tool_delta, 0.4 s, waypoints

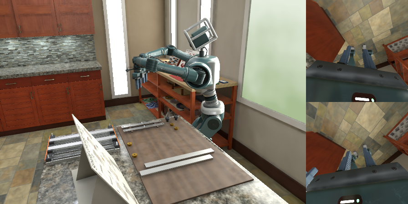R -89 478 1927, 0 100 0, 39 0 92, 36. L -130 477 1741, 0 100 0, 39 0 92, 36. Base. Camera 1524, -1 33 94, 100 3 0

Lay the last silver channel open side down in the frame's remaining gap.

R501499501500500501500 L500499501500500500500 B425537402
